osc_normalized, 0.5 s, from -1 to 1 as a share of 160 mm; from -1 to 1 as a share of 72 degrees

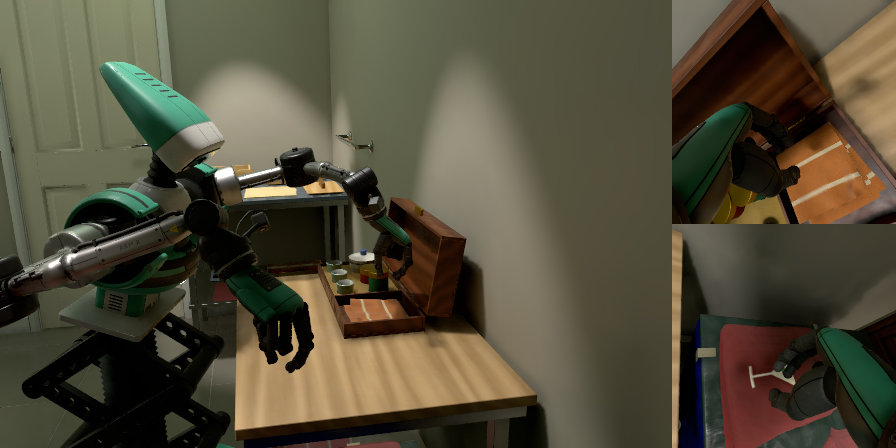R 475 -500 172, 0 0 -100, 93 -36 0, 20, tips 15 29 124, 24 64 125, 6 64 125, -10 40 66, -21 40 60. L 611 38 113, -20 -6 -98, -94 -26 21, 24, tips 15 -27 124, 23 -67 126, 6 -66 125, -10 -40 66, -22 -39 59. Base. Camera 642 -1217 547, -12 96 -24, 99 11 -3

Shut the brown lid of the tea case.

[0.007, 0.103, 0.006, 0.002, -0.003, 0.003, 0.47, 0.000, -0.018, -0.002, 0.000, 0.018, 0.000, -0.001, 0.017, -0.002, 0.000, 0.000, 0.000, 0.000, 0.000, 0.000, -0.023, 0.074, 0.092, 0.001, -0.005, 0.000, 0.49, 0.000, 0.000, 0.000, 0.000, 0.000, 0.000, 0.000, 0.000, 0.000, 0.000, 0.000, 0.000, 0.000, 0.000, 0.000, 0.000, 0.000, 0.000]
